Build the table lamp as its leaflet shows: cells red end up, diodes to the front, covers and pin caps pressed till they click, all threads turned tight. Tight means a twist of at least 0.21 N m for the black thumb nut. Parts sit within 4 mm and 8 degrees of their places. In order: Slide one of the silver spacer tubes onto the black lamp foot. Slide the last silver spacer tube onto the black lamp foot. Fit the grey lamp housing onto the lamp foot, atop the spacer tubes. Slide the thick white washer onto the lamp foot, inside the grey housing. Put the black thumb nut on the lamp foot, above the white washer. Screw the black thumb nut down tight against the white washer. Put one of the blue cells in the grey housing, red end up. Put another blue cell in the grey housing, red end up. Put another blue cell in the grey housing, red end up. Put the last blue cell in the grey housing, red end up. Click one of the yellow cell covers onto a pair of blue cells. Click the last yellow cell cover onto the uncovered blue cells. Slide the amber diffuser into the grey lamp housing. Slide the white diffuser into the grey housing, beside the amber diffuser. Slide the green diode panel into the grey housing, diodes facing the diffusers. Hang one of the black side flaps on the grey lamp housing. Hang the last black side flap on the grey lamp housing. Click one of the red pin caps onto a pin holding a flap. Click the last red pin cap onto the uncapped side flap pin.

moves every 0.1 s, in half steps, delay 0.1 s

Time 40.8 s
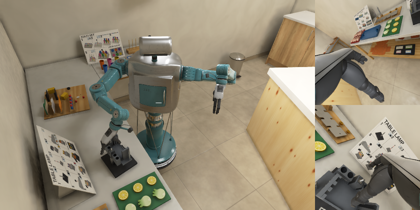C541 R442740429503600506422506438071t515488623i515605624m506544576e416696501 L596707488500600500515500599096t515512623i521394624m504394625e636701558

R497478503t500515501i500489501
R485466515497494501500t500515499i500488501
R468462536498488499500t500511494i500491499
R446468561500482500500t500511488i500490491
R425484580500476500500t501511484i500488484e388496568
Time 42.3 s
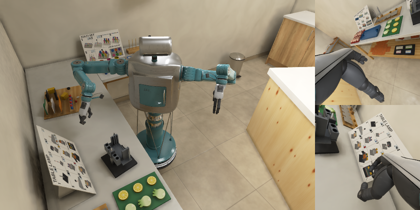C541 R390740487499600503474503403022t516521606i517573607m506544573e367691580 L596707488500600500515500599096t515512623i521394624m504394625e636701558

R410524602500470500500e530472634
R412522603500468500500e537478613
R413522601498468499500e539484594
R414524604500468500500e537494578
R417524607500468500500e534510561
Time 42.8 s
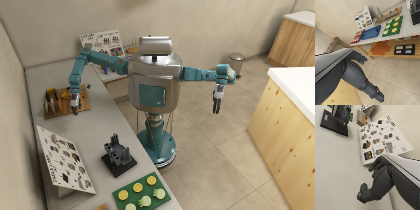C541 R367747514499600501502501400027t516518607i516576608m506544574e376686609 L596706488500600500515500599096t515512623i521394624m504394625e636701558

R421524607500468500500e529522548
R425524609500468500500e523530537
R428524612501466498500
R434524617501466498500
R441524621500468500500
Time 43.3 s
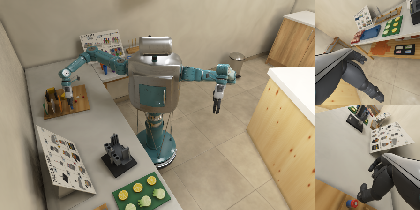C541 R347753544500600500531500405027t516518607i516576608m506544574e383693619 L596706488500600500515500599096t515512623i521394624m504394625e636701558

R458524624502468501500
R475524629502470501500
R488526624502472501500
R497534615503476499500
R501544590503480499500
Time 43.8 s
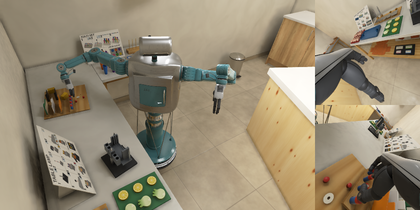C541 R339760577500600498554499416027t516518607i516576608m506544574e386697622 L596707488500600500515500599096t515512623i521394624m504394625e636701558

R500550564504486502500
R498546539504492502500
R500536520
R499524506502498501500
hold
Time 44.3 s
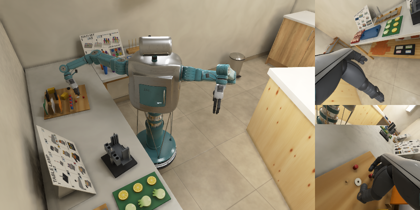C541 R340771589500600500561500421027t516518607i516576608m506544574e386701622 L596707488500600500515500599096t515512623i521394624m504394625e636701558

hold
R500500500
hold
R500502500t501503500i500497500
R501510498501500498500t501505500i500495500
R499518497
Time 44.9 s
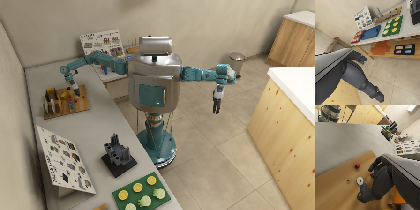C541 R340772589500600500562500421024t517520607i516574608m506544574e386702621 L596707488500600500515500599096t515512623i521394624m504394625e636701558

R498524499i500495500
R498526499i501495500
R500526500t500501500i501495500
R501524498t500496500i501495500
R500518500t499496500i500495500
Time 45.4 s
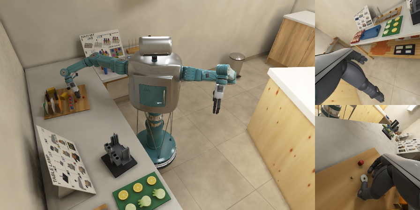C541 R340779589500600500562500421017t517523607i518567608m506544574e384706619 L596707488500600500515500599096t515512623i521394624m504394625e636701558

R500510500i500495500
R500504500i500495500
R500502500i501495500
Ri501495500
Ri501495500
